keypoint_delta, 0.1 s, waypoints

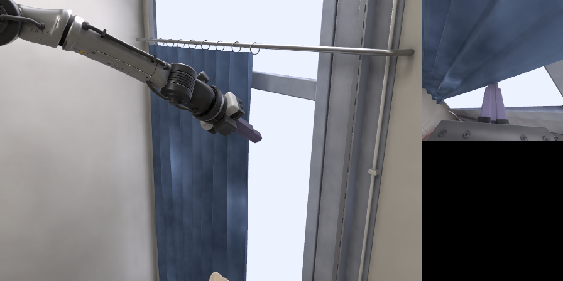R 95 225 789, 63 56 54, 76 -59 -29, 0. Camera 1334, 0 28 96, 100 0 0

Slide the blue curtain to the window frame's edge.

R482500533485500512486500516
